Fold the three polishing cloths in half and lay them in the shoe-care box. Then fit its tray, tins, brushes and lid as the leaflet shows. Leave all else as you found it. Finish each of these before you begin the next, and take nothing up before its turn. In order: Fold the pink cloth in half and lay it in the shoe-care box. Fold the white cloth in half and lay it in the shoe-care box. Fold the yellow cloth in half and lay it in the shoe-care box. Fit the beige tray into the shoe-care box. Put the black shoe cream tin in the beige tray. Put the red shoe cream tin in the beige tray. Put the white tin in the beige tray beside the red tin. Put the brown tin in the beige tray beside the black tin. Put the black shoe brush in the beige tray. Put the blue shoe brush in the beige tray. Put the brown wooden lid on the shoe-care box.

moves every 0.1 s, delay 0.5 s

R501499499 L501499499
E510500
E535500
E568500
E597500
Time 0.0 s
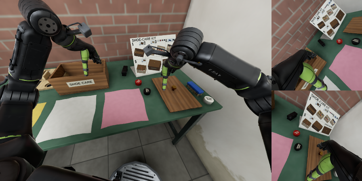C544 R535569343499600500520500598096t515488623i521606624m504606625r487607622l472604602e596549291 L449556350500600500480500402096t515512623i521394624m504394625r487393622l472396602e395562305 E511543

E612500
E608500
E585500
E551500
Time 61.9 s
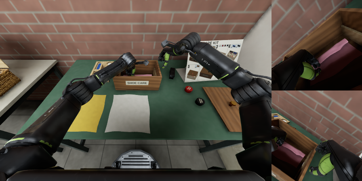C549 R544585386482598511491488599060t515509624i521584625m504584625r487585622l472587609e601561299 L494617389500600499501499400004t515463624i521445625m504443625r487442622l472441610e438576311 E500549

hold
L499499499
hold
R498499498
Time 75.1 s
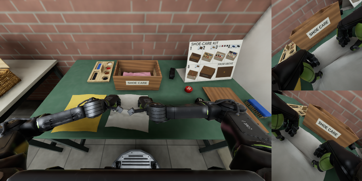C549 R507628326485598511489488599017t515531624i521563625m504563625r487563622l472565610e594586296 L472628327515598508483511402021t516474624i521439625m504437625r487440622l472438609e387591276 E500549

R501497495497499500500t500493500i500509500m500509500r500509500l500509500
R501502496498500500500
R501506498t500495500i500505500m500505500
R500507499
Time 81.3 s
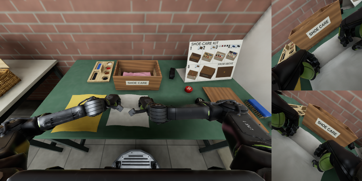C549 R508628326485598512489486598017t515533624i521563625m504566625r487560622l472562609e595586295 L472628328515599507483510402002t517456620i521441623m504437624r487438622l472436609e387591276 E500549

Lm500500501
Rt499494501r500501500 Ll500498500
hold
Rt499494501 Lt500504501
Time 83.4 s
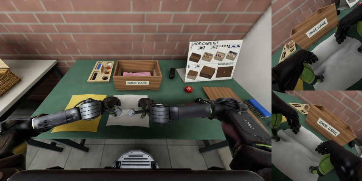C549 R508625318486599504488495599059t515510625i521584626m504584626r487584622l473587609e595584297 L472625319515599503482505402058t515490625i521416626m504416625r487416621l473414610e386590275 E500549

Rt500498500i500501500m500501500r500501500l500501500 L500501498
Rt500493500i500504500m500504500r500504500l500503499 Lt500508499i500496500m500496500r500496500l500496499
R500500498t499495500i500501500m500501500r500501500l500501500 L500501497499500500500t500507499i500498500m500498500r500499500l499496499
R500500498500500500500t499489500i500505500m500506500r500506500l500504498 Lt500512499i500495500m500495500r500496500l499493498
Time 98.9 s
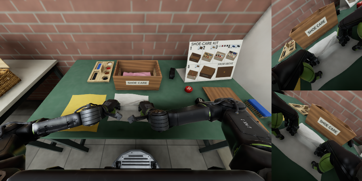C549 R508628317485598510489489599024t516528624i521566625m504568625r488567622l472569609e594585297 L472628318515599506483509402026t515473624i521434625m504431625r488433622l472431609e385592273 E500549

R500500492t500496501e497494505 L501499493
R500500492t500495501e497494505 L501499493
R501500492e497493505 L500499493t500506501
R500500492e496494505 L500500493t500506501
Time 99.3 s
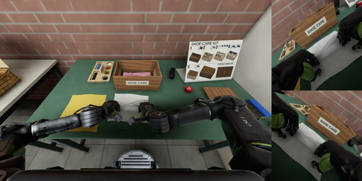C549 R508628315485598510489488599023t515529624i521567625m504567625r488566622l472568610e593582299 L472628316515599506483509402012t516463622i521439624m504433624r488437622l473435609e385592271 E500549

R500500492t500494500e496494505 L500500494t500506501
R500500492e496494505 L501500495t500507502
R501500494t500494500e497496503
L501501498t500507502
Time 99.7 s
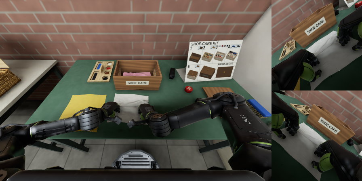C549 R508628312485598510489489599024t515529624i521567626m504567625r488568622l472569609e592579301 L472628314515599506483509402021t515469623i521433625m504433625r488432622l473431609e385592271 E500549

hold
Rt499496501 Lt500508501
Rt499493501i500503500m500503500r500503500l500503500 Lt500511501i500498501m500498500r500498500l500498500
Lt500514501i500496501m500496500r500496500l500496500
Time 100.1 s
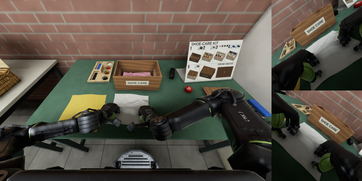C549 R508628309485598510489489599026t515527624i521567626m504567625r488568622l472569609e590576303 L472628312515599506483509402023t515471624i521433625m504433625r488432622l473430609e385592270 E500549

Rt499492501r500503500l500503500 L500501500t500513501i500498500m500498500r500498500l500498500
R500500498t498490501i500503500m500503500r500503500l500504500 Lt500519500i500494500m500494500r500494500l500494500
Rt498489501 Lt500518500
R500500498 Lt500517500
Rt499490500i500501500m500501500r500501500l500501500 Lt499514500i500498500m500498500r500498500l500498500
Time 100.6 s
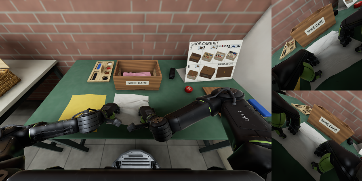C549 R508628309485598510489489599029t516525624i521569626m504569625r488569622l472571609e590576303 L472628312515599506483509402025t515472624i521432626m504432625r488431622l473429609e385592270 E500549

Rt499488500i500503500m500503500r500503500l500503500 Lt499516499i500495500m500496500r500496500l500496500
Rt499488500 Li500496500
Rt499490500
Lt499505501i500503500m500502500r500505500l500505500
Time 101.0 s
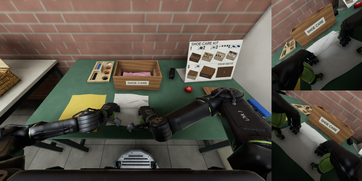C549 R508628309485598510489489599035t515522625i521572626m504572626r487573622l472575610e590576303 L472628312515599506483509402042t516482624i521426626m504425625r488425622l473423609e385592270 E500549

Lt499492500i500507499m500504499r500508500l500507500
Rt499494500 Lt500485500i500510499m500506499
Lt499497500i500496500m500497500r500501500l500499500
Rt498493500i500503500m500503500r500503500l500503500 Li500492500r500492500l500492500
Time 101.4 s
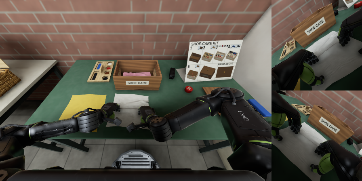C549 R508628309485598510489489599044t515516624i521575626m504575626r487575622l472578610e590576303 L472628312515599506483509402053t516490624i521422626m504422625r488421622l473419609e385592270 E500549

Lt499504500i500489500m500492500r500489500l500490500
R501500500 Lt498504500m500495500l500492500
Lt498504500
Rt498495500 Lt498504500
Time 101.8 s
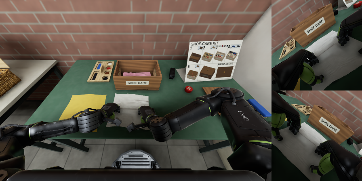C549 R508628309485598510489489599046t515514624i521575626m504575626r487576622l472578610e590576304 L472628312515599505483508402043t516486624i521429625m504426625r488428622l472426609e385592271 E500549

Lr500499500
Rt499494500i500503500m500503500r500503500l500503500 Lt498505500i500498500m500499500r500498500l500499500
Lt498509500i500496500m500496500r500496500l500497500
L500501499t497510500r500496500
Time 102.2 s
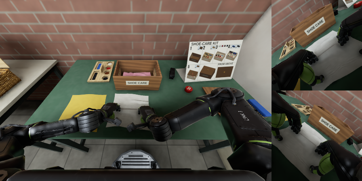C549 R508628309485598509489489599050t515513624i521578626m504578626r487578622l472581610e590576303 L472628312515599505483508402054t516487624i521418625m504418625r488418622l472415610e385592270 E500549

Lt497510500
Lt497510500
Rt498495500 Lt497510500
Rt498493500i500503500m500503500r500503500l501503500 Lt497511500i500499500m500499500r500499500l500499500
Rt498492500 Lt497515499i500496500m500496500r500496500l500496499
L500502498t497516498i500496500
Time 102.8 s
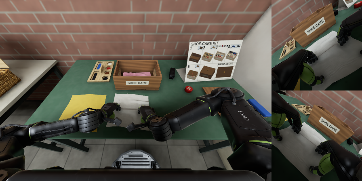C549 R508628309485598509489489599054t515512624i521581626m504581626r487581622l472584610e590576303 L472628312515599506483508402060t516489624i521414625m504414625r488414622l472411609e385592270 E500549

Rt498493499 Lt497515498
Rt498491499i500502500m500502500r500503500l500502500 Lt497516497i500496500m500496500r500495500l500497499
Rt498490499i500503500m500503500 Lt498515497i500495500m500495500r500494500l500496499
Lt498514497
Rt498492499 Lt497509498r500498500
R501500498t498490499i500503500m500503500r500503500l500503499 Lt497508498i500497500m500497500r500497500l500496498
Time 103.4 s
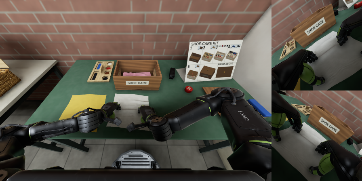C549 R508628309485598510489489599058t515510625i521584626m504584626r487584622l473587610e590576303 L472627312516599506483509402069t515495625i521411625m504411625r488411622l472409608e385592270 E500549

Li500496500m500496500r500496500l500495498
L500500499t498504499
Lt498502499
Rt497496500 Lt498501500
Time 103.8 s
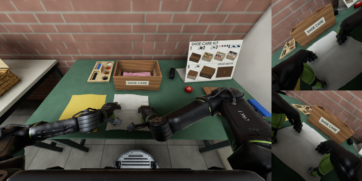C549 R508628309485598509489489599065t515506624i521586626m504586626r487587622l473589609e590576303 L472628312515599506483508402087t515508623i521406625m504406625r488405622l472406607e385592270 E500549

Lt499499500
R501500499t497497500 Lt499498500
Rt497497500 Lt499498500
R500497500t497498500 L500498501501501500500t499497501
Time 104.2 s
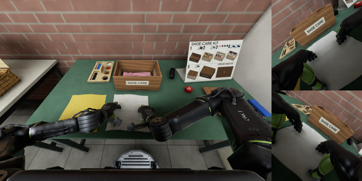C549 R508628309485598509489489599073t516501624i521589626m504589626r487589622l473591608e590576303 L472628312515599506483508402094t514511623i521402625m504402625r488401622l472402606e385592270 E500549

R498493501501501500500t499499500i500498500m500498500r500499500l500498501 L499493503501502500500t499493501i500504500m500503500r500501500l500502501
R498489507501502500500t501503500 L499490506t500489502i500505501m500502501r500507500l500505502
R500488515t502506500i500496500m500496500r500496500l500497501 L500488508t501491502l500505502e500491508
R501490523t502502500i500499500m500499500r500494500l500494500 L501490516t501493500i500507500m500507500l500504502
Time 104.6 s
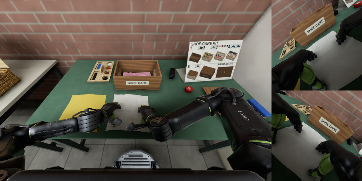C549 R508628309485598509489489599073t515501624i521589626m504589626r487589622l473592608e590576303 L472628312515599505483508402094t514510623i521401625m504402625r488401622l472401605e385592270 E500549

R502493528t501500500m500499500r500499500l500497500 L502493525t501491500i500510500m500511500r500511500l500509502
R502497529t500504500i500496500m500496500r500497500l500498500 L502497528i500510499m500511499
R502501526i500496500 L501500526t500497500i500504500m500505500r500504500
R502505519l500499500 L501505519t500498500i500503500m500504500r500502500
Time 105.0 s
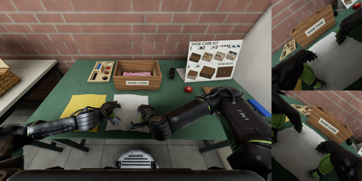C549 R507625310486598510491489599073t513500624i521588626m504588626r487589622l473590609e589575304 L471626313515599506481509402085t514504624i521405625m504404625r488403622l472403606e384591271 E500549

R501508511t500505500 L501508511500500500500t500498499
R500510504t500503500i500498500 L501509504
R500509500t500501500i500500499 L500508501t500501500
R500506499t500502500i500501500 L500506499t500498500
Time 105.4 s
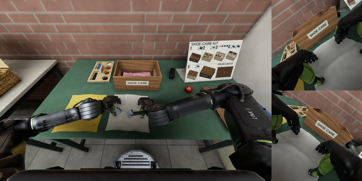C549 R507623321486598510491489599067t515503624i521585626m504585626r487585622l472586609e592570304 L472623323515599506482509402064t515493625i521415626m504413625r488415622l472414609e386589276 E500549

Ri500501500
R501501501 L500501500
R501501503 L500501503t500498500
R501501504 L500501505
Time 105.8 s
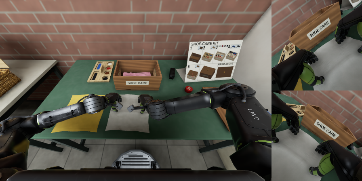C549 R508626327486598510491489599058t515510624i521582626m504582626r487583622l473585609e593570303 L472627328515599505481508402058t515491624i521418626m504417625r488417622l472415609e387590277 E500549

R501501505t500504500 L500501505t500496501
R501501506 L500501505t500494501
R501501506t500506500 L500501506t500492500
R501501506t500507500 L500501506t499490500
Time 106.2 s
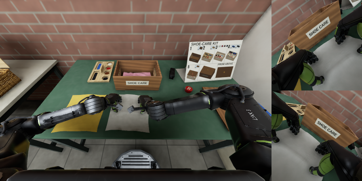C549 R508628328485598510491489599058t515510624i521582625m504582626r487583622l472585609e593571303 L472628329515599505481508402058t515490624i521418626m504417625r488417622l472415609e387590277 E500549

R501501505t500508500 L500501505t499489500
R501501504t500509500
L500501502t499490500
Rt500508500 Lt499491499
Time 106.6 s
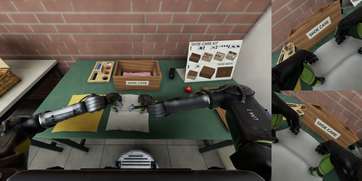C549 R508628329485598510491489599060t515507624i521582625m504582626r487583622l472585609e593571304 L472628331515599505481508402062t515494625i521418626m504417625r488417622l472415609e388590278 E500549

Rt499507499
hold
hold
hold
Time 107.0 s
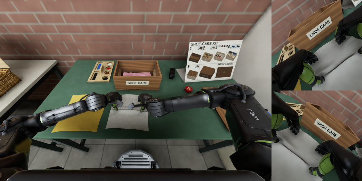C549 R508628331485598509491489599058t515509624i521582625m504582626r487583622l472585609e593570304 L472628332515599505481508402058t516490625i521418626m504417625r488417622l472415609e388590278 E500549

Rt499502500 Lt499497500
Rt499501501
R501497500t499500501 L500498500t499498500
R501492499t499502500i500498500m500498500r500498500l500498500 L500494500t499497500i500502500m500502500r500502500l500502500
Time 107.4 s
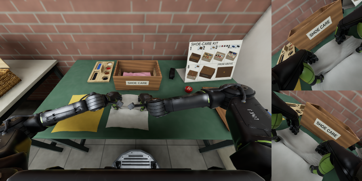C549 R508628331485598510491489599053t515514624i521582625m504582626r487583622l472585609e593570303 L472628332515599505481508402054t515486624i521418626m504417625r488417622l472415609e388590278 E500549

R500488497t500500499 L501489498t499500500
R500486495t500502500i500498500m500497500r500498500 L501486494t501498500i500502500m500503500r500502500l500502500
R500489489t501501500m500499500r500494500l500494500 L500489488m500501500r500506500l500506500
R500494482t501506500i500497500m500498499 L500494483t501493499i500503499m500502499
R499499481t500503500i500495500m500495500r500495500 L500499482t500498500i500505500m500505500r500505500l500505500e495498496
R499501484i500495500 L499501484i500505500m500505500
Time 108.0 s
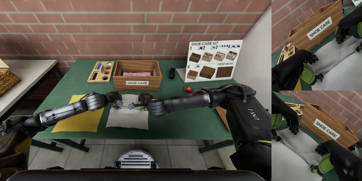C549 R508627331486598510491489599052t514515625i521582625m504582626r487582622l473584609e593570303 L472627332515599505481508402051t514484624i521418626m504418625r488417622l472415609e388590278 E500549

R500502489t500502500i500498500m500499500 L500501489i500500501m500499500
Rt500499500i500499500m500499500 Lt500493499i500503499m500501499
Rt500499500i500499500 Lt500499500i500501500m500501500
Rt500499500 Lt501495499i500505499m500504500
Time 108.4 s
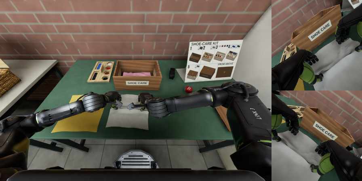C549 R508623327485598510491488599047t515518624i521580625m504579625r487577622l472578609e593568303 L472623328515599506481509402046t515482624i521421625m504420625r488423622l472421609e387589277 E500549

Rt500502500i500498500m500497500r500497500l500498500 L500499499t500501501i500501501m500501501r500503500l500502500
R500501498m500499500r500496500l500496500 L500502497501500500500t500499500i500503500m500505500r500504500l500504500
R500505497t500501500m500498500r500498500l500498500 L500505495t500498500i500501500m500501500r500506500l500506500
R500507497t500504500i500495500m500495500r500495500l500495500 L500507495502500500500t500501500i500502500m500502500r500502500l500501500
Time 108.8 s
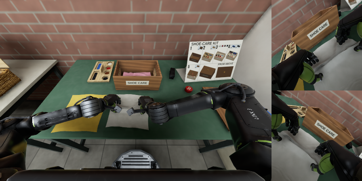C549 R508623322486598510491488599040t515520624i521576625m504576625r487575622l472577609e592570304 L472624324515599506482508402041t515480624i521424626m504423625r488425622l472423609e386589276 E500549

R500508497502500501500r500495500l500495500 L500507496t500500501i500501500r500505500l500504500
R500507498t500504500i500495500m500495500 L500506497502500500500t500498500i500502500m500501500
R501506498502500500500t500504500i500495500m500496500r500497500l500497500 L500505498t500496500i500505500m500505500l500504500
R501503498t500504500 L500503499501500500500t500495500i500505500m500505500
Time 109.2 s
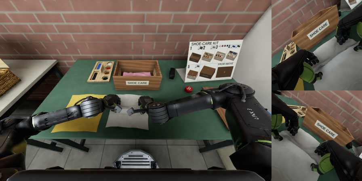C549 R508624322486598510491488599038t515521624i521574625m504573625r487573622l472575609e592570303 L472624323515599506481509402035t515477624i521428626m504426625r488427622l472425609e386589276 E500549

Ri500498500r500497500l500496500 Li500505500m500505500r500503500l501504500
R500501500501501500500t500501500i500499500m500498500r500497500e498496503 L500502499501499500500t500495500i500505500m500505500
R501501501503501501500t500502500i500499500r500494500l500494500e496490505 L500502500502499499500t500497500i500501500m500501500r500505500l500505500
R500501501504500501500t500504499i500497499m500498499e492481509 L500502501503500499500t500494499i500502500m500501500r500505500l500504500
